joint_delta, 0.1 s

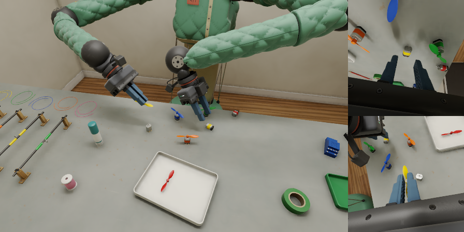R joints 72 47 -75 102 -76 51 -37, 813 -87 107, 12 74 -66, 99 -16 0, 7. L joints 96 29 -108 105 -110 101 -35, 773 126 57, 21 52 -83, -93 37 0, 34. Torso joints 591. Camera 1293 150 524, -71 -19 -68, -26 97 0

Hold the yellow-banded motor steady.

R500499500499499500501493 L500501500501500500500500
